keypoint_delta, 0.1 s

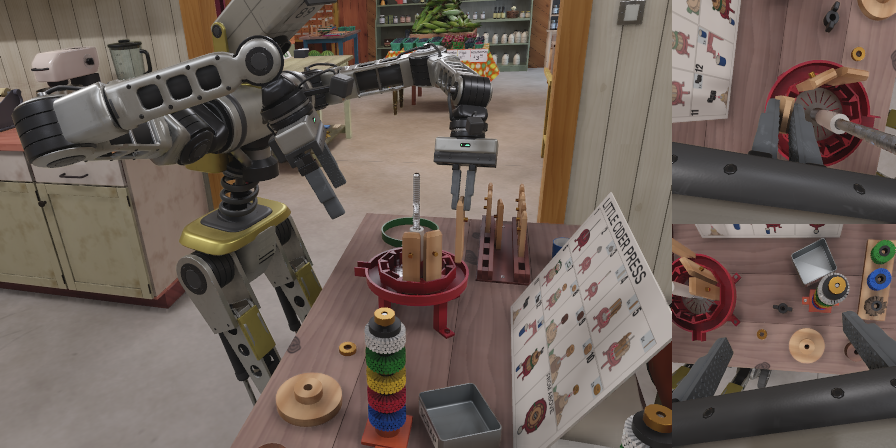R -16 268 708, 42 91 -1, -3 0 -100, 110. L 212 381 910, -15 91 -39, -94 0 34, 11. Base. Camera 1394, -2 41 91, 100 6 0

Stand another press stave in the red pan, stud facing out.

R500500500 L497502483488500514474500507 B500500500
